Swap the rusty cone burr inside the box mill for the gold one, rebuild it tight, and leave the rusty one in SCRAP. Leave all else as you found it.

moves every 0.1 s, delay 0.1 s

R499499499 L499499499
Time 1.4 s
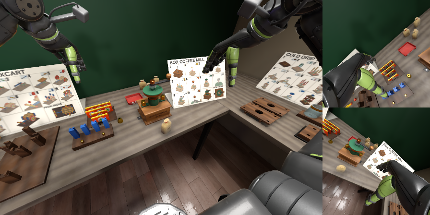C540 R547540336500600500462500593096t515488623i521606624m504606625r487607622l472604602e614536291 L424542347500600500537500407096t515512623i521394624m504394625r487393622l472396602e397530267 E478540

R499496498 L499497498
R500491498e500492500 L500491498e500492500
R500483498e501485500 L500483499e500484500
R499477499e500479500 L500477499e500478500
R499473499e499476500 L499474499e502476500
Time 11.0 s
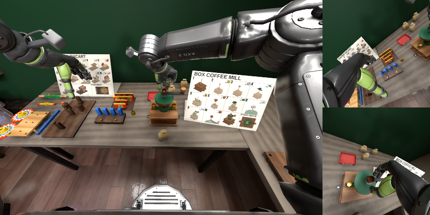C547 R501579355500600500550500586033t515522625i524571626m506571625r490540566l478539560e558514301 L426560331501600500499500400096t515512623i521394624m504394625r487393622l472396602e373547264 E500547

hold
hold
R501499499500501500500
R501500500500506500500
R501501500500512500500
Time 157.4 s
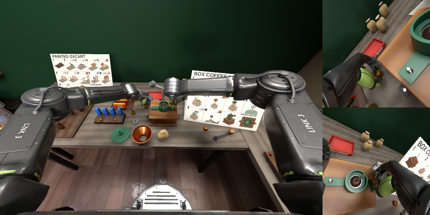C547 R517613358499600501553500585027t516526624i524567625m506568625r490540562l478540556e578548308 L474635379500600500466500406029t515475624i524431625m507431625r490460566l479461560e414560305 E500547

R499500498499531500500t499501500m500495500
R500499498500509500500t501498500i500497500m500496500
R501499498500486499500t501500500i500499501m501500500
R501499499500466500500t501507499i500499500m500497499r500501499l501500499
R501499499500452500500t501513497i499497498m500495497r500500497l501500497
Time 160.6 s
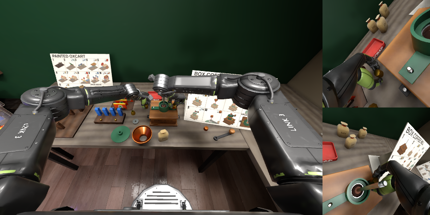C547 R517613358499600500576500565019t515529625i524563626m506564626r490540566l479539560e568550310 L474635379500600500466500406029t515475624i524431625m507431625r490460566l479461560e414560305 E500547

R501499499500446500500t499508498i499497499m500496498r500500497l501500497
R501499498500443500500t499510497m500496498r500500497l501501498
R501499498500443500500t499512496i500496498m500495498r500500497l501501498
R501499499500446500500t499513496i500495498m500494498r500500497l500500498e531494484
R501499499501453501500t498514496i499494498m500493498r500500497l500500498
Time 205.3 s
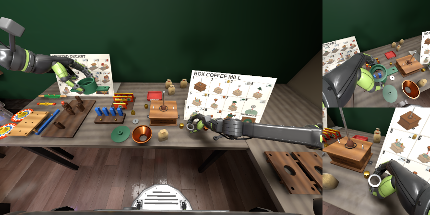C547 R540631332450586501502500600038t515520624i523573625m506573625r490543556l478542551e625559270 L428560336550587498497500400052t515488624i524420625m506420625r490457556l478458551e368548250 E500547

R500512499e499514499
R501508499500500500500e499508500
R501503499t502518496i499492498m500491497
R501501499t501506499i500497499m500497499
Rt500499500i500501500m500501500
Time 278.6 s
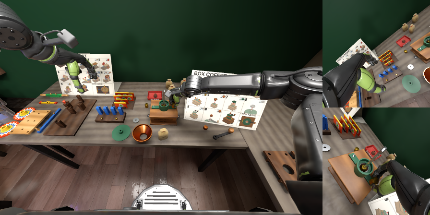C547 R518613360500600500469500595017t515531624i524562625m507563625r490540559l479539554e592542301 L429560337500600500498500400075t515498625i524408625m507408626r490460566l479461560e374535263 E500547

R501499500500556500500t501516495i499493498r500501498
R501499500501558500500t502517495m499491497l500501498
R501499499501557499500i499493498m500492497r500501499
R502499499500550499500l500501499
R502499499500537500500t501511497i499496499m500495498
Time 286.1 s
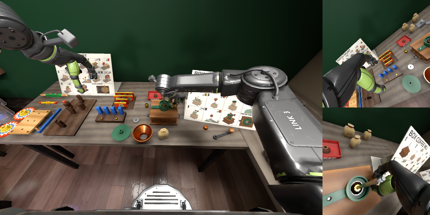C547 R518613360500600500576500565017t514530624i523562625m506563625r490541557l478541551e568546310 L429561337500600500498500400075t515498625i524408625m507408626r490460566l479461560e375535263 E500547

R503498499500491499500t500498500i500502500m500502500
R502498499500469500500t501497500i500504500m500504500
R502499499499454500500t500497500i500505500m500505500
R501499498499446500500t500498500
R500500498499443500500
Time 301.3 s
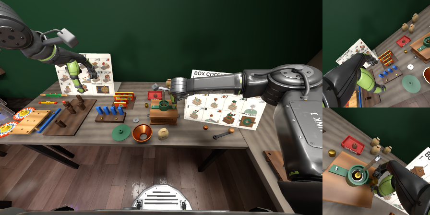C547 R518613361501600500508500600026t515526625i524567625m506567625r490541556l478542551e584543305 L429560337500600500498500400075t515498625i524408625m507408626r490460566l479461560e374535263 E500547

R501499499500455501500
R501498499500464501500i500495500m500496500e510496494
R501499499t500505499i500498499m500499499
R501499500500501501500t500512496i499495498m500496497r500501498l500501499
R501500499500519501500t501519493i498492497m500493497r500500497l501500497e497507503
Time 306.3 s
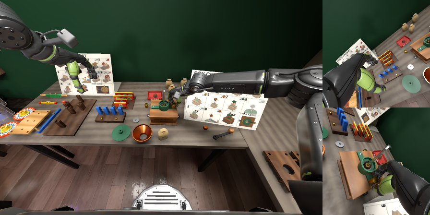C547 R518613360500600500438500578016t515531624i524563625m506561625r490540563l479539557e593540300 L429560337500600500498500400075t515498625i524408625m507408626r490460566l479461560e374535263 E500547

Rl500500498
R500498499r500500497l500500498
hold
Rr500501497l500501498
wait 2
R500497499500504500500r500501499l500501499
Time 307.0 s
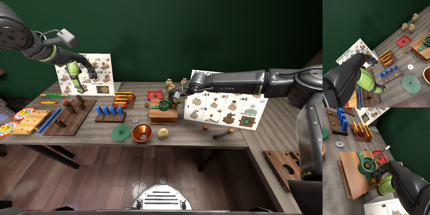C547 R518613360500600500438500578016t514531624i523563625m505561625r490541558l479540553e593540300 L429560337500600500498500400075t515498625i524408625m507408626r490460566l479461560e374535263 E500547

R500498499500510500500
R500498499500522499500e495506504
R500497499500534499500t503519494r499501499l500501499e494515506
R500498499501544500500
R501498500501552500500
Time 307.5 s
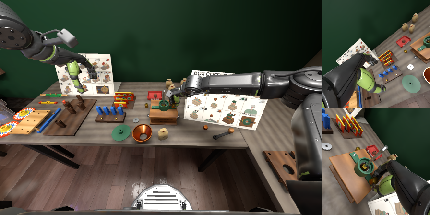C547 R518613360501600499465501594016t513531624i523563625m505561625r490542557l478541551e592543302 L429560337500600500498500400075t515498625i524408625m507408626r490460566l479461560e374535263 E500547

R501497500501557500500
R501497500501559500500
R501497500501550499500t508519494m500491496r500501499
R501497499500532499500
R502497499500519499500t513519494i499493498
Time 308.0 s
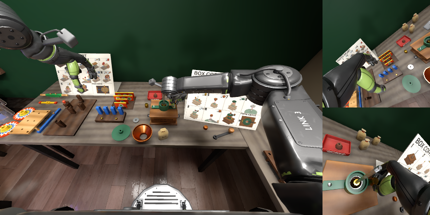C547 R518613360500600500558500581015t508531624i523561624m505561625r490542556l478542551e572545309 L429560337500600500498500400075t515498625i524408625m507408626r490460566l479461560e374535263 E500547

R502498499500514499500
R501499499500497501500
hold
hold
R500499500i498490497m500493497
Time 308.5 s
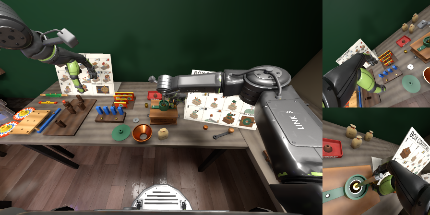C547 R518613360499600500568500573015t513531624i524563625m506560624r490543556l478542551e569546310 L429560337500600500498500400075t515498625i524408625m507408626r490460566l479461560e374535263 E500547

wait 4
Rt510520493
Rt508516495i498492498m500495498
Rt503506498i499497499m500498499
Rt500499500i500501500m500501500
Rt500497500i500503500m500503500
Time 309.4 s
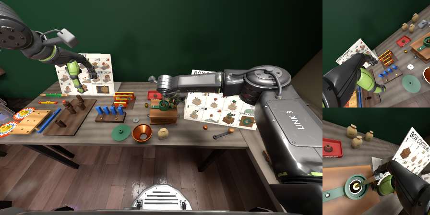C547 R518613360499600500568500573017t512530624i523563625m506560624r490543556l478542551e569546310 L429560338500600500498500400075t515498625i524408625m507408626r490460566l479461560e374535263 E500547

Rt500496500i500505500m500505500
R500499499t502495500i500506500m500507500r500499502l500499501
Ri500503500m500507500r500498506l501498505
Rt502499500m500504500r500499504l500498504
R501499498500498500500m500501501r500499507l501498506
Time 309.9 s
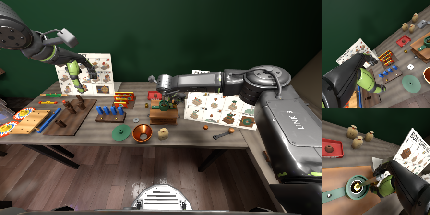C547 R518613360499600500568500574030t514524624i524569625m506569624r490541559l478540554e569546310 L429560337500600500498500400075t515498625i524408625m507408626r490460566l479461560e374535263 E500547

R501500498500485499500
R501500499500469499500r500499505l501499504
R501499499500461500500r500500502
R501499499500460500500t501504500i500496500m500495500
R501499498500460500500
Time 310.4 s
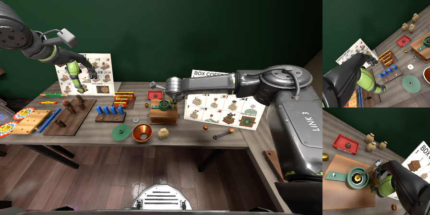C547 R517613360501600500521500598027t515526624i524568625m506568626r490540566l479539559e581544307 L429560337500600500498500400075t515498625i524408625m507408626r490460566l479461560e374535263 E500547

R500499499500461500500i500496500m500495500
R500499499500474500500t500503500i500496500m500495499
R501499499t500503500i500496500m501499499
R501499499500499501500t500503500i500496500m501500500
Rt500505499i500498499m500496499
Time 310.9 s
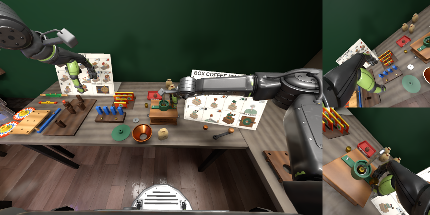C547 R517613360501600500483500598019t515529624i524563625m506564625r490540566l479539559e589544303 L429560337500600500498500400075t515498625i524408625m507408626r490460566l479461560e374535263 E500547

Rt501512496i499496498m499492497r500500497l500500498
R501499499500507500500t501514496i499495498m499491497l501500497
R501499499500515500500t501514496i499494499m500491497r500500497
R500499499500518500500i499494498r500500497l501501497
R501499499500518500500t503514496i499494498m500491497
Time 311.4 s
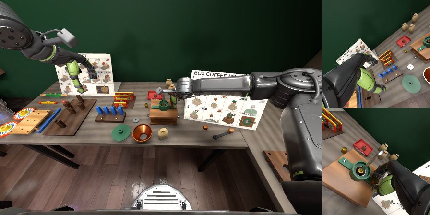C547 R517613360501600500497500600016t514531624i524561625m506563625r490540563l479539557e587544304 L429560337500600500498500400075t515498625i524408625m507408626r490460566l479461560e374535263 E500547

R501499499500519500500t505516495i498493498m499489496r500500497l500500498
R502499499500519500500t506519494i498492498m499488495r500500497l500500498
R502499499500514500500t508520494l500500498
R501498499500509500500i498491497r500501497l500501498
R501499499500507500500
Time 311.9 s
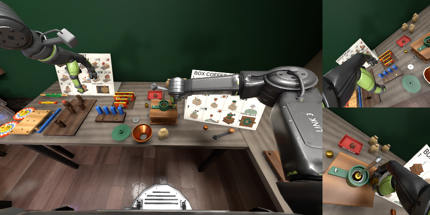C547 R518613360500600500526500596016t511531624i524562625m506562625r490540559l479539553e581545307 L429560337500600500498500400075t515498625i524408625m507408626r490460566l479461560e374535263 E500547

R501499499500499500500
Rt510520493r500501499l500501499
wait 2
Rt510520493i498490496r499501499l500501499
Rt508516495i498492497m500491496 L501499499t500497500i500505500m500505500
Rt503506499i499497499m500497499r500501500l501500500 L505503503500501500500t500490500i500512500m500512500
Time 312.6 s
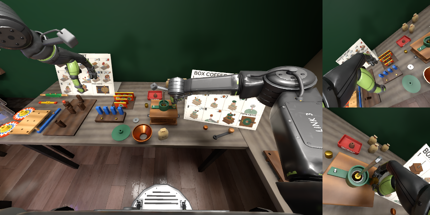C547 R518613360500600500527500596016t512531624i524562625m506562625r490542556l478542551e580545307 L429560337500600500498500400075t515498625i524409625m507408626r490460566l479461560e374535263 E500547

R501497499t500499500i500501500m500501500r501499501l500499501 L511508508500502500500i500512500m500512500
R501491499t500497500i500503500m500503500 L518515515500503500500t500491500i500512500m500512500
R501485499t500495500i500505500m500504500 L523521520500504500500t500491499i500512500m500512499
R504478497t502494500i500506500m500506499r500499504l501499503 L527526524500506500500t500491500i500505500m500506500
R510472493500499500500t503496500i500504500 L530529527501506500500t500490500i500505500m500505500
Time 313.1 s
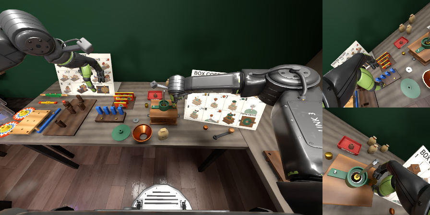C547 R518610360500600500527500596022t512528624i524565625m506565626r491541557l478541552e581543307 L436567344500600500493500400046t515486625i524425625m507425626r490460566l479461560e377535269 E500547

R519468488500497500500m500502500 L531531528501506500500t500496499i500503499m499503499
R528467482500496500500r499500505l500499505 L531532527501506500500t500498500i500503500m500502500e521504529
R533467479500496500500 L531533526501506500500t500495499i500503500m500503499
R535469478500495500500r500500504 L530533526501506500500t501484497i499507499m500507498r500500498l501499498
R536471477500495500500r500500502l500500502 L528534526501506500500t500498500i500501500m500501500r500499500l501500500
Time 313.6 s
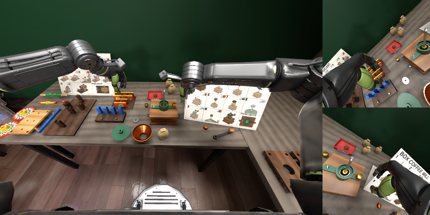C547 R529593353500600500522500598030t514524624i524569625m506569625r490540564l478539558e594534298 L452585359500600499482499402031t515478624i524431625m506431625r490460566l479461560e388537285 E500547

R537471477499496500500 L527535526501506500500i500498500m500498501r500500501
R537472476499496500500 L526537525501506500500r500500501l500500501
R537473476499496500500 L525538524501506500500
R537473476500496500500 L524539522501506500500m500499500e528519520
R537474476500496500500 L521541520501506500500e527522517
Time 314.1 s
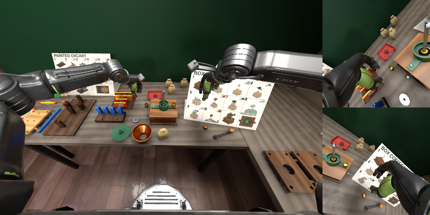C547 R549578341500600500514500599030t514524624i524569625m506569625r490540566l478539560e614532280 L467605373500600499470499405029t515475624i523431625m506431625r490460566l479461560e402547299 E500547

R537474476499495500500 L516541515501504500500e523523513
R537475476499495500500 L510539510e518523509
R534477478500496500500e517510465 L504529506e512517505
R529480480499497500500 L501520501e506513502
R521484485499498500500 L499508500e503504501
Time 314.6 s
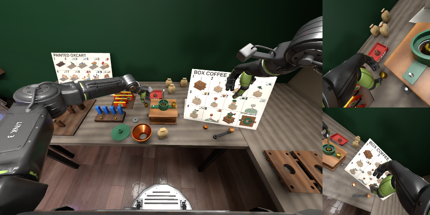C547 R569565329499600501505499600030t514524624i524569625m506569625r490540566l478539560e627537258 L474626381499600499465499406029t515475624i523431625m506431625r490460566l479461560e412558305 E500547

R514490490
R507493495500499499500
hold
L499499499
hold
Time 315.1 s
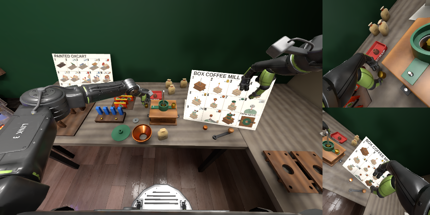C547 R576561324500600500502500600030t514524624i524569625m506569625r490540566l478539560e630540252 L474629381500600500465500406029t515475624i523431625m506431625r490460566l479461560e413560306 E500547

hold
hold
hold
R498500499 L498499499
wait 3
L499504500500501500500
L500510501
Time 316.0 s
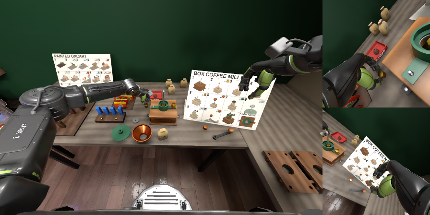C547 R576561324500600500502500600030t514524624i524569625m506569625r490540566l478539560e630540252 L474629381500600500465500406029t515475624i523431625m506431625r490460566l479461560e413560305 E500547

L500512501
L500510500500500499500t500494500i500505500m500506500
L499507499t500489500i500511500m500511500
L499503499t500494500i500506500m500505500
Lt500495499i500501500m500501499r500500499l500500499
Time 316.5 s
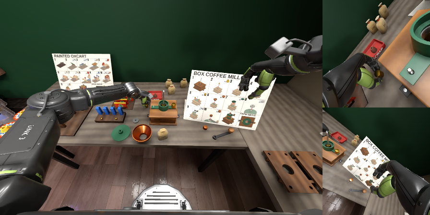C547 R576561324500600500502500600030t514524624i524569625m506569625r490540566l478539560e630540252 L474635382500600500464500407020t515471624i524436625m507436625r490460566l479461560e414563306 E500547

Lt501489496i499502498m499502497r500500497l500500498
Lt502483494i499506497m499506497l500500497
Lt501485495r500500497l501500497
Li499509498m500507498r500500497
Lr500500497l501499498
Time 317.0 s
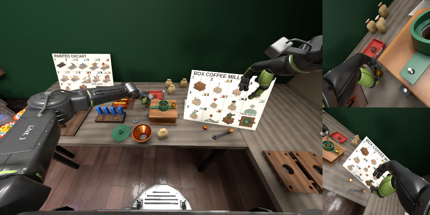C547 R576561324500600500502500600030t514524624i524569625m506569625r490540566l478539560e630540252 L474635382500600500464500407016t515468623i524435625m506437624r490460563l479461556e414563306 E500547

Lr500500497l500500498
Rt500496501i499505501m500496498 Lr500500497l500500498
Rt500485503i497517503m499483486 Ll500500498
Rt500473501i495529501m499476469 Lr500499498l500499498
Rt501470498i493529497m500479460
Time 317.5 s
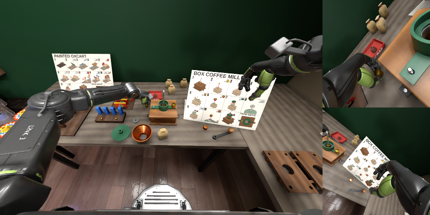C547 R576561324500600500502500600040t514515626i522581628m505557617r490540566l478539560e630540252 L474635382500600500464500407016t515468624i524436625m506437625r490460559l479460553e414563306 E500547

Rt501478497i494519496m501493468
Ri498508497m501499480 Lr499499499l500499499
Ri499503499m501500492
Rm500499496
Ri499500500 Li498509497r500499499
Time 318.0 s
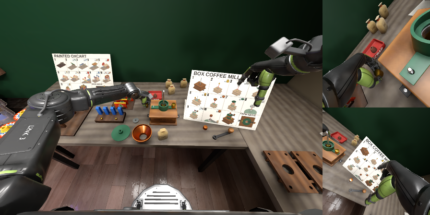C547 R576561324500600500502500600071t515488623i516606624m506543576r490540566l478539560e630540252 L474635382500600500464500407016t515468624i524436625m506437625r490459557l478459551e414563306 E500547

R499500499t500510501i499490501m500500499 L499497499
R500507499500499499500t500516500i500489501 L499490499
R502516499501497498500t500515498i500487500 L499482499
R505529500501495496500t500511493i500487490 L499479499500495500500
R507540500501494494500t500512485i500486484 L500479499500488500500
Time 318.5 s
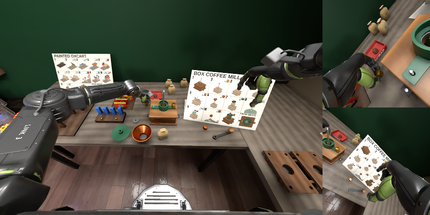C547 R577567324502600501499499600048t515504623i515591625m506543574r490540566l478539560e630541251 L474631382500600500465500406016t515468624i523436625m506437625r490458556l478459551e414562305 E500547

R507547501501492493500t500510485i501489484 L501478498500484500500
R508551501502491492500t501511489i501490491 L501477497500482500500e505484503
R508552500502491492500t501510496i501490498 L501477497500481500500
R507552500501492493500t500504499i500497499e502510492 L502477495500481500500
R506552500502492493500t500504499i500496499m500500498r500500499l501500499 L504477494500482500500
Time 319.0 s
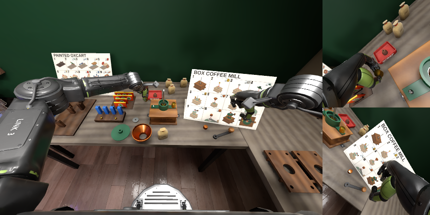C547 R582593326515599504484499599021t516521607i517571608m506543574r490540566l478539560e632550245 L475618381500600500496500400016t515468624i523436625m506437625r490458556l478459551e415553307 E500547

R506553500502491492500t500501500i500497500m500501500r500500501l501500500 L504479493500482500500
R505554500502491492500 L504480492500481500500
R504552500502492493500t501502500m500500501r500500501 L505480490500481500500
R503549500501494495500t501504499i501496499m500500499r500500499l500500499 L506481488499481500500
R502543500501496497500t500502500i500500499m500499500r500500499l500501500 L508482487499482500500
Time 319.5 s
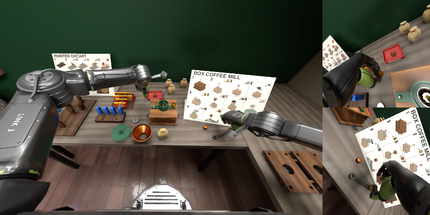C547 R586623326528596509469500595017t517524606i517568608m506544574r490540566l479539560e632555246 L477608377501600500531500405016t515468624i523436625m506437625r490458556l478459551e421548308 E500547

R501532500i500501500l500500501 L509484486500482501500
R500521499m500500501r500500501l500500501 L509487485500481501500
R499509499 L510489483500481500500e520494503
Re499497504 L511492483500482500500e522494503
L511495482499482500500e523497503
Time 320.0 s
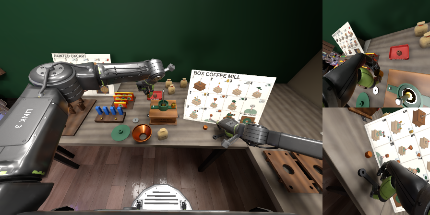C547 R586637326529595510467500594016t517525607i517569608m506543574r490540566l479539560e631557251 L484601368500600501565500424016t515468624i523436625m506437625r490458556l478459551e432543311 E500547

L510499482499483500500
L510506484500487500500
L508512486500492500500
L504516491
L501516496
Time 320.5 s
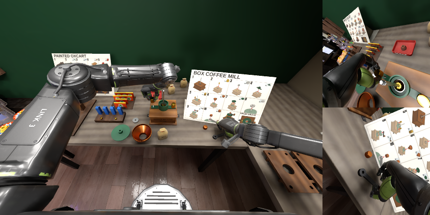C547 R586636327529595511467500594016t517525607i517569608m506544574r490540566l479539560e631556251 L488604361500600500579500439016t515468624i523436625m506437625r490458556l478459551e439545312 E500547

L500509498
R499499499 L499502499
hold
L499499499
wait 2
L500499499
L500501499
